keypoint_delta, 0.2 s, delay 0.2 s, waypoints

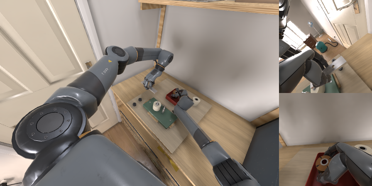R 309 579 528, -32 70 64, 88 -3 48, 53, tips 18 8 124, 26 77 125, 6 79 125, -14 43 57. L 69 465 499, -3 100 -3, 77 4 63, 22, tips 16 -27 123, 25 -66 125, 6 -66 125, -14 -43 56. Base. Camera 639, 0 73 68, 100 0 0

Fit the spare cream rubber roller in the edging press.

R503462494495501497507500503t498500500i501508500m500505500r500499505 L501500499488499492510500510t503475492i499513496m500512495r500500500 B500500500
